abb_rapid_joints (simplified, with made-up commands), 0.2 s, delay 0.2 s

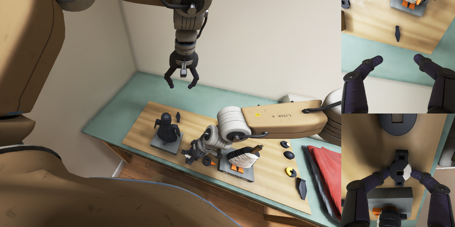R joints 91 -1 -118 102 -49 -10 16, 298 1 804, 2 25 -97, -99 11 0, 36, tips 0 -22 145, 0 30 146. L joints 129 -1 -121 75 -70 37 91, 461 116 1060, 11 4 -99, -31 95 0, 57, tips 0 37 146, 0 -36 146. Torso joints 496. Base. Head 20 52. Camera 92 26 1358, 58 21 -79, 34 -94 0
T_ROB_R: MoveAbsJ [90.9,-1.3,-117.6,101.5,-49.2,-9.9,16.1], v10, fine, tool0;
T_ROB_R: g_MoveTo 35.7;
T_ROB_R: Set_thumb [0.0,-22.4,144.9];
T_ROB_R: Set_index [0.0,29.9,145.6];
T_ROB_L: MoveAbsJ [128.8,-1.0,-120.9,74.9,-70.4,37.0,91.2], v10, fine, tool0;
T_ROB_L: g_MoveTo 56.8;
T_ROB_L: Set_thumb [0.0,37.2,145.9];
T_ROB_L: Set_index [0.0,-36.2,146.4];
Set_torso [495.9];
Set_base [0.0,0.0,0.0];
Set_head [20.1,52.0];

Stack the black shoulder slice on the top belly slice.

T_ROB_R: MoveAbsJ [96.0,0.1,-116.5,106.4,-50.0,-8.1,19.7], v150, fine, tool0;
T_ROB_R: g_MoveTo 20.1;
T_ROB_R: Set_thumb [0.0,7.1,130.7];
T_ROB_R: Set_index [0.0,-15.6,124.6];
T_ROB_L: MoveAbsJ [128.9,-0.9,-120.7,75.2,-70.5,36.9,91.3], v10, fine, tool0;
T_ROB_L: g_MoveTo 56.9;
T_ROB_L: Set_thumb [0.0,37.0,145.9];
T_ROB_L: Set_index [0.0,-36.4,146.4];
Set_head [19.9,52.0];
